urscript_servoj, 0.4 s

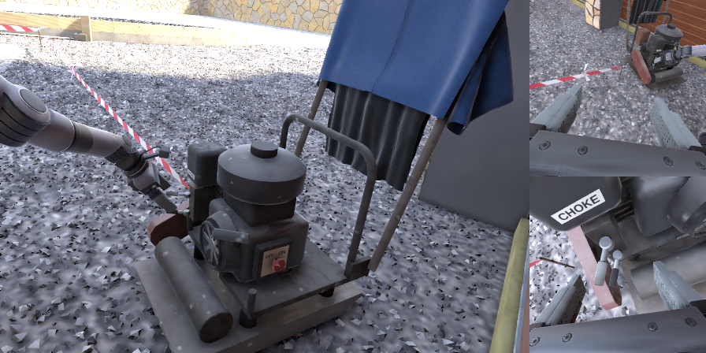R joints 37 21 -57 48 7 -40 -97, 595 -307 281, 59 -22 -78, -52 -84 -17, 94. L joints -9 51 35 94 111 -81 116, 414 448 629, 59 -70 -39, -77 -63 -3, 94. Torso joints 20. Camera -36 -1042 797, 76 50 -41, 59 -80 11
servoj([0.6494, 0.3682, -0.9926, 0.8296, 0.1225, -0.7050, -1.6929]) # right
rq_move(0) # right
servoj([-0.1557, 0.8864, 0.6167, 1.6415, 1.9293, -1.4088, 2.0206]) # left
rq_move(0) # left
set_torso([0.020])

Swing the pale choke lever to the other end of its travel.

servoj([0.6480, 0.3603, -0.9942, 0.7624, 0.1209, -0.6435, -1.6963]) # right
